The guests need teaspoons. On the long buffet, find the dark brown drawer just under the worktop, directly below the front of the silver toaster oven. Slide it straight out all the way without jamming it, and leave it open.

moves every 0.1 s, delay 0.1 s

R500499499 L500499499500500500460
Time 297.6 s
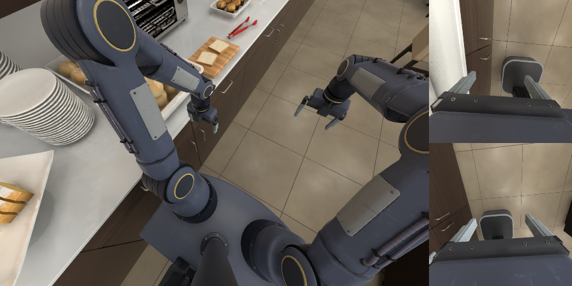C564 R596634343500600500585500448110e578544273 L489656352500600500585500448110e458536315

R501499498 L503501501502501501460
R503499497 L509503505506502502460
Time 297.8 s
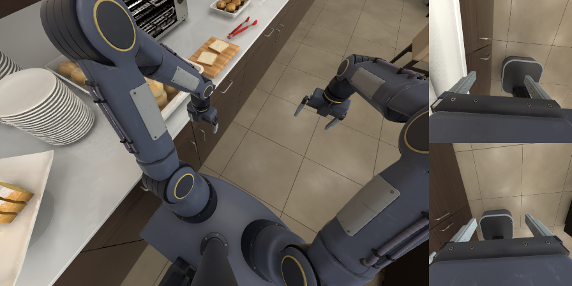C564 R596634343500600500585500448110e578544273 L489656352500600500585500448110e458536315

R506498494 L515506511511505503500
R509497491 L520509516515506505460
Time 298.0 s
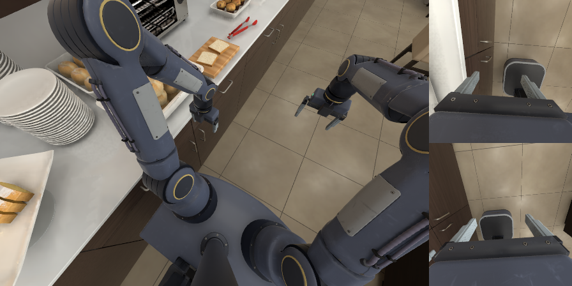C564 R597634343500600500585500448110e578544273 L491657353498600505584504446087e460536315

R511496489 L523511520517507506460
R514495488 L524510522518508505473
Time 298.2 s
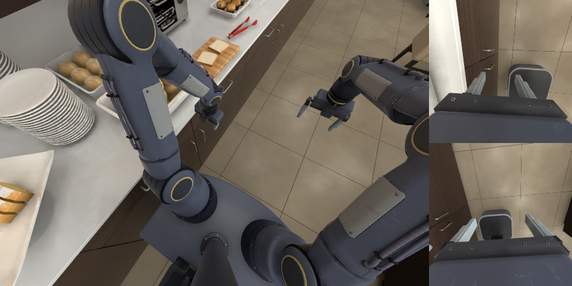C564 R599634341500600500585500448110e579544272 L496660357494598516581514443058e465536317

R516494485 L522510524518508505500
R518494483 L520510524518508505500
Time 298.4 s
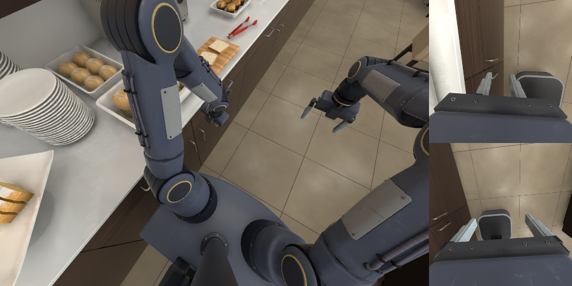C564 R601633338500600500585500448110e580543270 L500662362492595529577524441039e475537319

R521493481 L520510527519508506500
R522492481 L518509527518507506500e571520488
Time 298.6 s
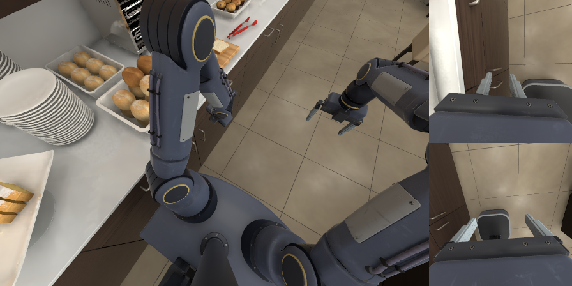C564 R605631335500600500585500448110e581542267 L505664368491591541572535440039e488539318

R523492480 L517508528518507506500
R523492479 L516509530519508506500
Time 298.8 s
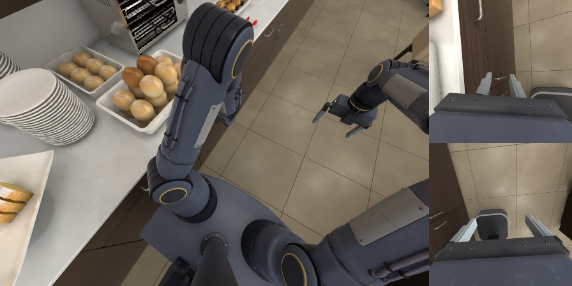C564 R610630331500600500585500448110e583541265 L508666374489584553567545442039e502543316

R523492480 L515508531519508505500
R523491480 L514508532518508505500
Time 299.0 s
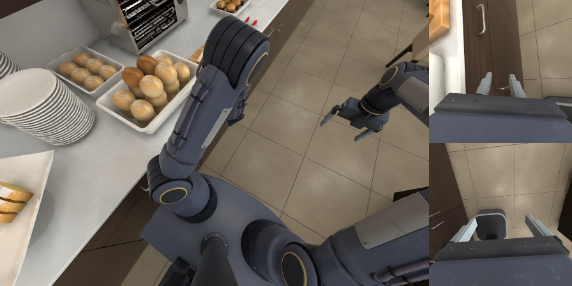C564 R616628326500600500585500448110e585540260 L512669381489574566560558445039e512551320

R523492480 L512508532518507505500e524532519
R523492479 L512508532519508505500e527536516
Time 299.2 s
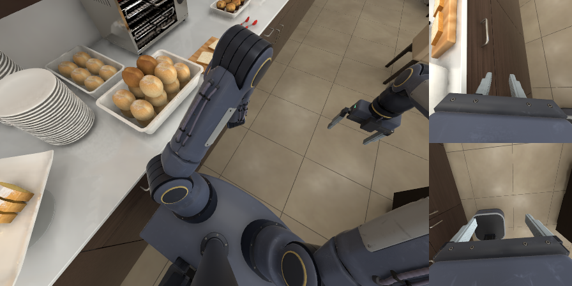C564 R620627323500600500585500448110e586539259 L515670386490567573556565448039e514553322

R522493481 L511507531519508505500
R520492482 L509506531518508505500
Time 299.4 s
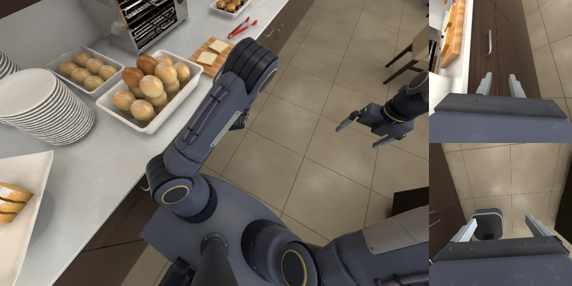C564 R625625319500600500585500448110e587539256 L517672393492557582551573454039e520561325

R518493483 L507506532518508506500
R517494484 L506505533518507506500e519543512
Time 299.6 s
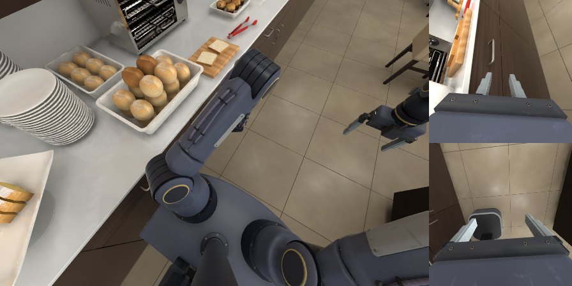C564 R629624315500600500585500448110e588539254 L519673400495546589546580461039e524568328

R514495487 L505505529517507505500e516543511
R512496489 L503503525514506504500e511536509
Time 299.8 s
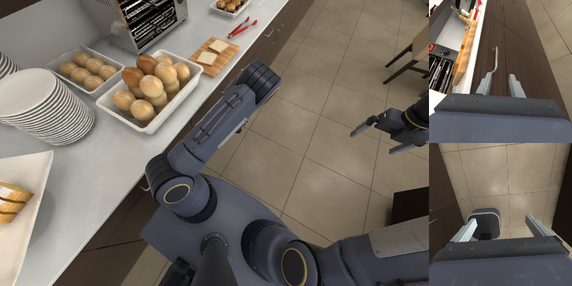C564 R633623312500600500585500448110e589539252 L521675406498534594540586469039e528577331

R508496491 L501503521510504503500
R505497494 L500502518
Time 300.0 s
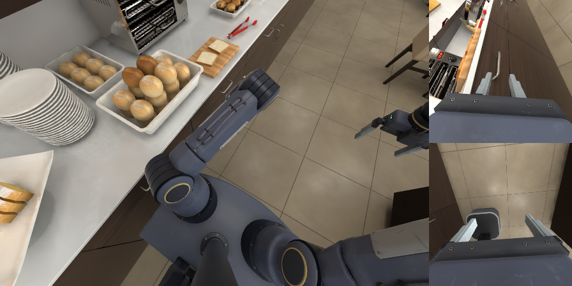C564 R635622310500600500585500448110e590539251 L521676411501526597537590476039e530585333

R503498497 L499502513
hold
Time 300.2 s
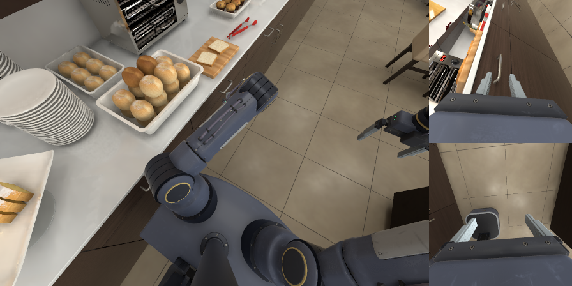C564 R636622310500600500585500448110e590539250 L522676415501523597536591478039e531588334

R499499499
hold
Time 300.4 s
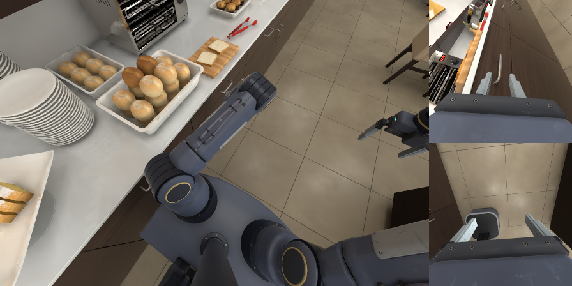C564 R636622309500600500585500448110e591539250 L522677416501523597536591478039e530589335

hold
hold
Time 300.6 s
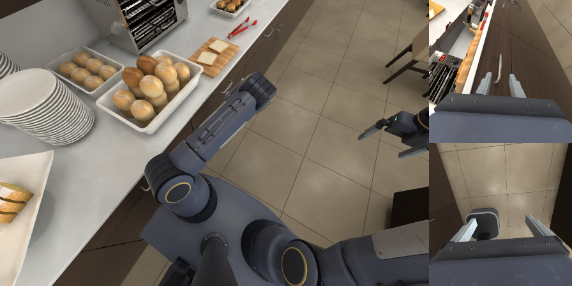C564 R636622309500600500585500448110e591539250 L522677416501523597536591478039e530589335

hold
R498499499 L499499499
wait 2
R499499500
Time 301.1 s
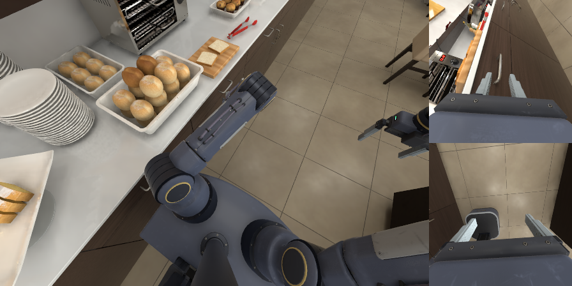C564 R636622309500600500585500448110e590538250 L521676416501523597536591478039e530588335

hold
L499500502
L499502510
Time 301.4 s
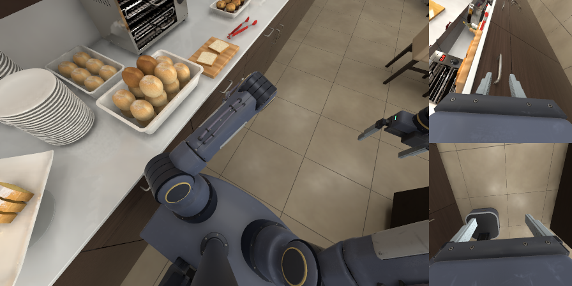C564 R636622309500600500585500448110e590538250 L522676416501523597536591478039e530588335

R499499499 L500504520
L500506527
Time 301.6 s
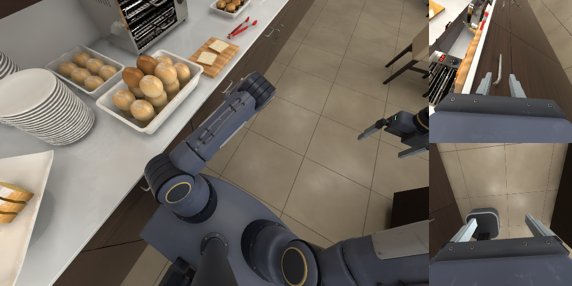C564 R636622309500600500585500448110e590538250 L522677418501523597536591478039e530589336

L501506529
L500506530500501500500
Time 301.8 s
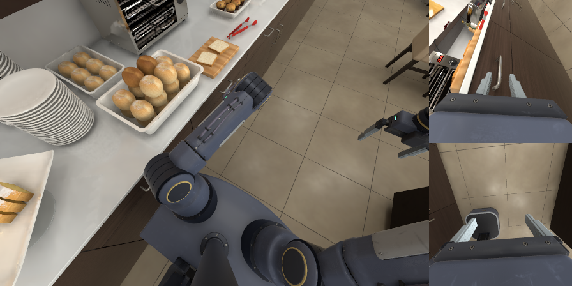C564 R636622309500600500585500448110e590538250 L522679424501523597536591478039e528591338

L501506530
L500506526e495516509
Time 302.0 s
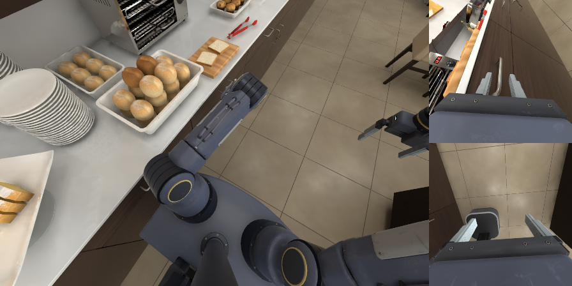C564 R636622309500600500585500448110e590538250 L522680431502523597536591478039e526594341

L501504521
L500502514
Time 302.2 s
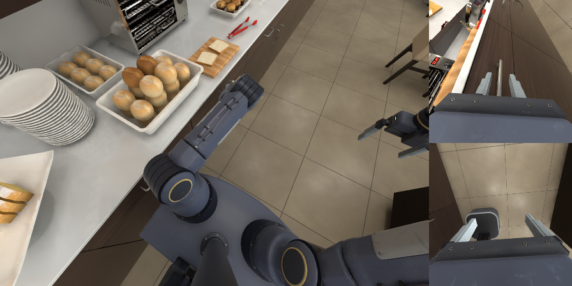C564 R636622309500600500585500448110e590538250 L522682437502523597536591478039e525598344

L499501509
hold
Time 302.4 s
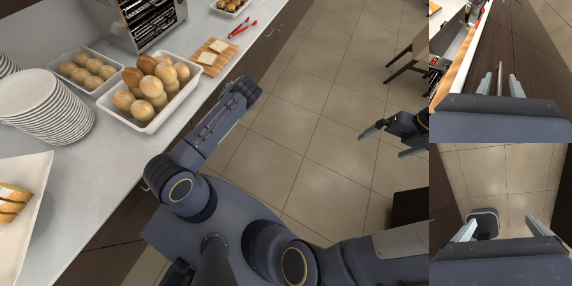C564 R636622309500600500585500448110e590538250 L522682439502523597536591477039e524599344

hold
hold
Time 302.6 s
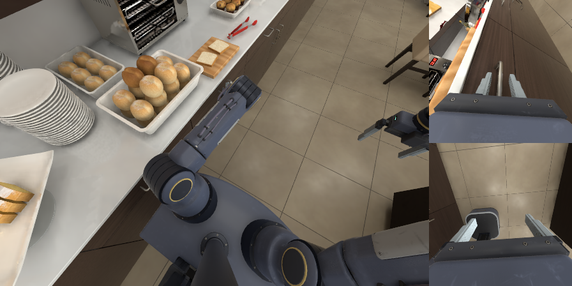C564 R636622309500600500585500448110e590538250 L522682439502523597536591477039e524600345

L500499499501500500461
hold
hold
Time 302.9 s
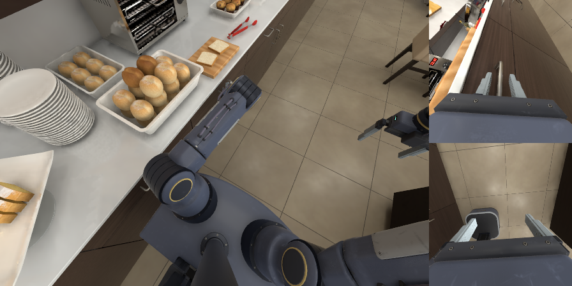C564 R636622309500600500585500448110e590538250 L522682439502523597536591478039e524600345

L499499500
hold
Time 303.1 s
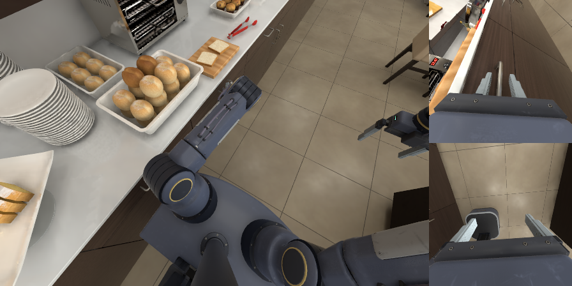C564 R636622309500600500585500448110e590538250 L522682439502523597536591478033e524600345

hold
hold
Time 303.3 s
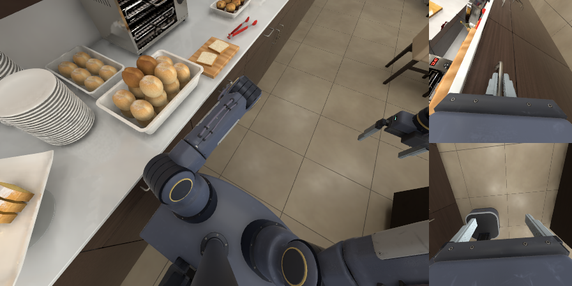C564 R636622309500600500585500448110e590538250 L522682440502522597536591478010e524600345

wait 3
L500500498
L504500496
L510500492
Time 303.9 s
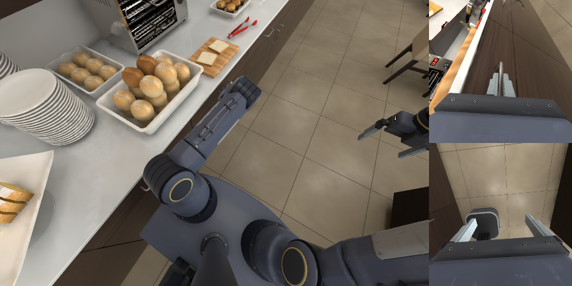C564 R636622309500600500585500448110e590538250 L522682439502522597536591478010e524600345

L520500486
L529500480
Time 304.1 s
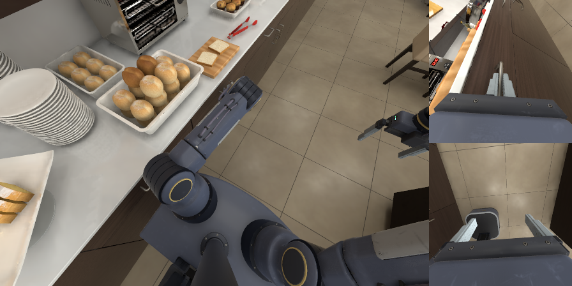C564 R636622309500600500585500448110e591538250 L524682438502522597536591479010e525600344

L537500475
R500499499 L540500474
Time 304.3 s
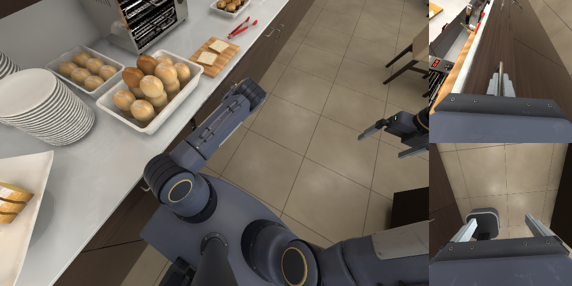C564 R636622309500600500585500448110e590538250 L530682435501522597536591479010e527599341

L541500473
L541500474
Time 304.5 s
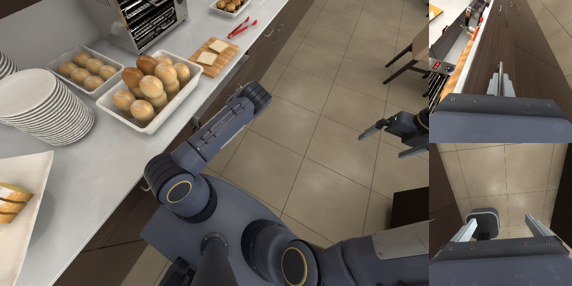C564 R636622309500600500585500448110e590538250 L538682430501522597536591479010e531599338

R499500499 L541499474
L541499473
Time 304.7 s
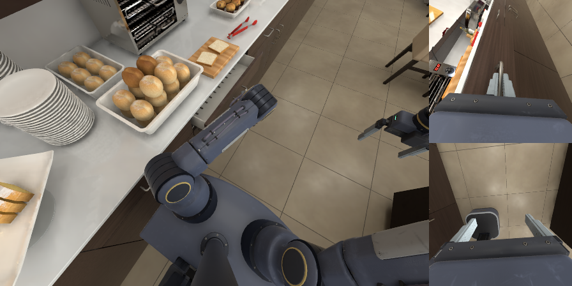C564 R636622309500600500585500448110e590538250 L546682425501522597535591479010e534599334

L541499473
L540499474500501499500
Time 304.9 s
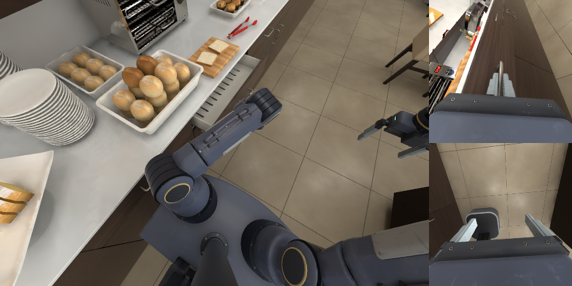C564 R636622309500600500585500448110e590538250 L554682420501523597536591479010e537599331

L541499473
L541499473
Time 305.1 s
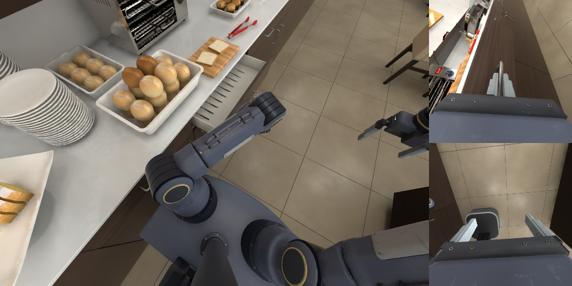C564 R636622309500600500585500448110e590538250 L561682415500523597536591479010e539599328

L541499474500501500500
L541499473
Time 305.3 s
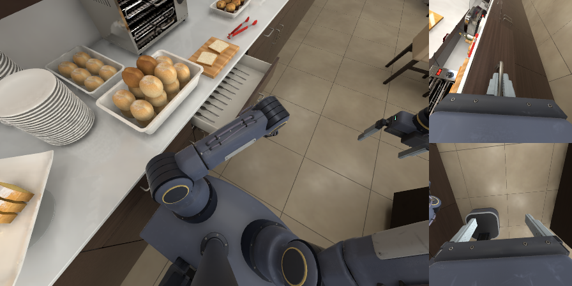C564 R636622309500600500585500448110e590538250 L569682410500523597536591479010e541601324

L541499473500501500500
L539499474
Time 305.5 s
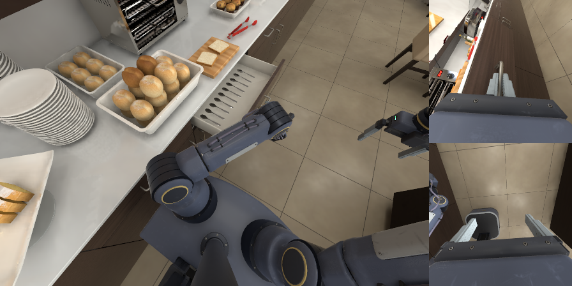C564 R636622309500600500585500448110e590538250 L577682406499523597535591479010e543603321

L537498476
L531498479500501499500
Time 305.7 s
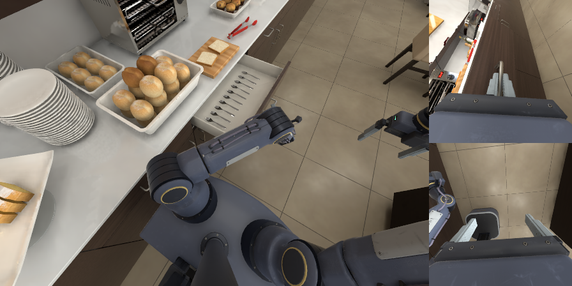C564 R636622309500600500585500448110e590538250 L585682401499523597535591479010e545605318

L526498482
L522498485
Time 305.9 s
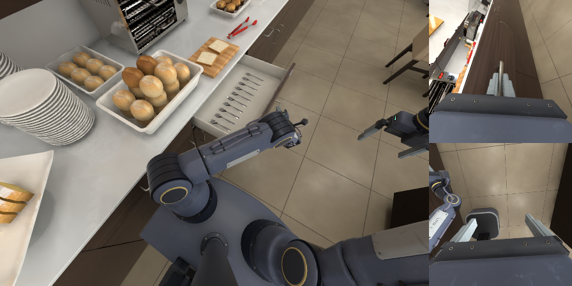C564 R636622309500600500585500448110e590538250 L591682397499523597536591479010e546608316

L518498487500501500500
L514498490
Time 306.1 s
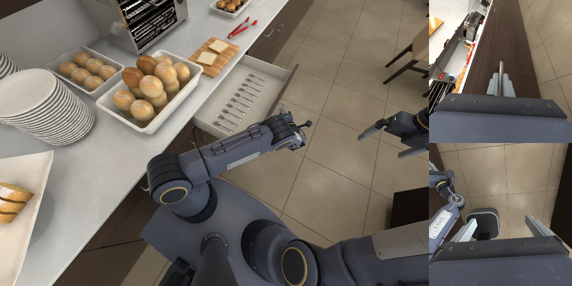C564 R636622309500600500585500448110e590538250 L595682395499523597536591479010e547610315

L511498492500500500500
L508498493
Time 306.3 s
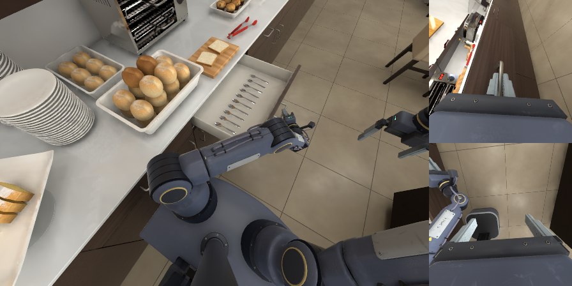C564 R636622309500600500585500448110e590538250 L597682393499523597535591479010e548612314

L506498495
L504498496
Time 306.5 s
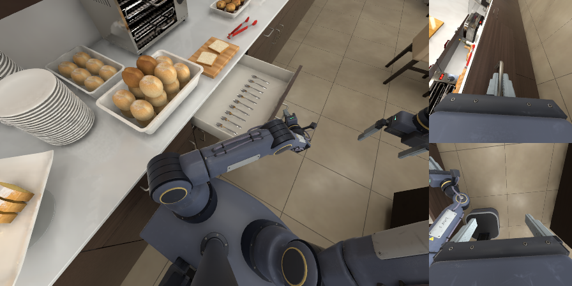C564 R636622309500600500585500448110e590538250 L599682392498523597535591479010e548613313

L503498496
hold
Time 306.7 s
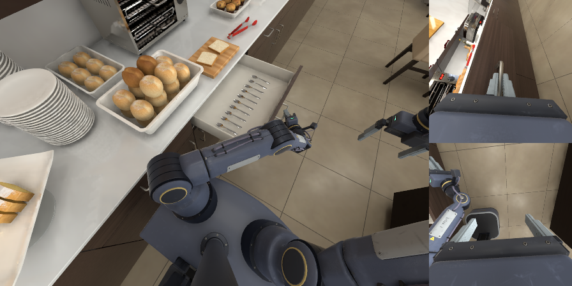C564 R636622309500600500585500448110e590538250 L599682392498523597535591479010e548613313

hold
R499499499 L503498496500501500534
hold
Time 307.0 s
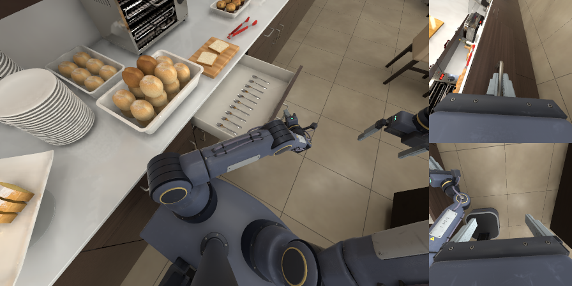C564 R636622309500600500585500448110e590538250 L599682392498523597535591479010e548613313

L503498495
L500497494
